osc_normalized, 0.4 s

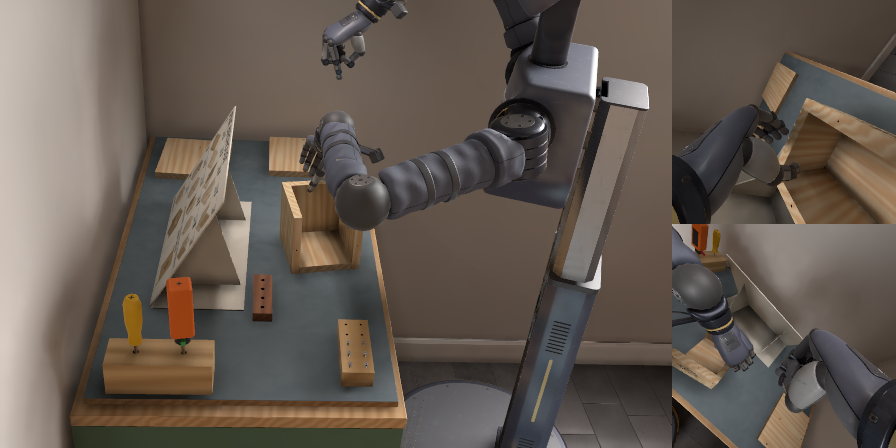R 480 -12 397, 0 0 -100, 82 57 0, 0, tips 21 44 80, 17 48 124, 6 44 74, -10 40 66, -22 38 60. L 493 84 176, 34 5 -94, -14 99 0, 47, tips 15 -16 124, 21 -78 126, 4 -77 126, -12 -78 121, -28 -80 109. Base. Camera 63 1581 1093, 20 -81 -55, -95 -29 8

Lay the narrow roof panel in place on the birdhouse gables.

[0.000, 0.000, 0.000, 0.000, 0.000, 0.000, 1.00, 0.000, 0.000, 0.000, 0.000, 0.000, 0.000, 0.000, 0.000, 0.000, 0.000, 0.000, 0.000, 0.000, 0.000, 0.000, -0.043, -0.007, 0.126, 0.000, 0.000, 0.000, 0.02, 0.000, 0.000, 0.000, 0.000, 0.000, 0.000, 0.000, 0.000, 0.000, 0.000, 0.000, 0.000, 0.000, 0.000, 0.000, 0.000, 0.000, 0.000]
